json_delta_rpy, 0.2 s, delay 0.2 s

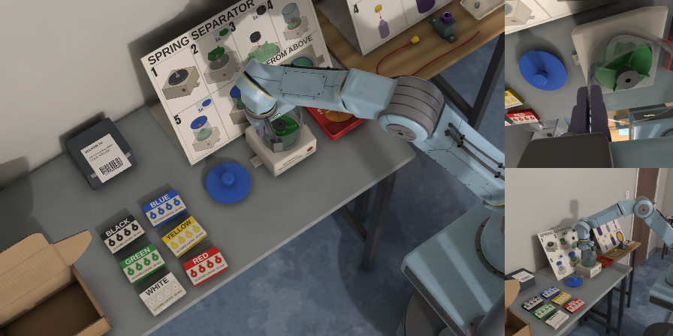R 557 329 904, 0 0 -100, -2 -100 0, 2. Camera -222 815 2521, 39 -23 -89, -57 -82 -4

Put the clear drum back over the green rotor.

{"arm": {"position": {"x": -0.1, "y": 0.1, "z": 0.0}, "grip": 0.23}}
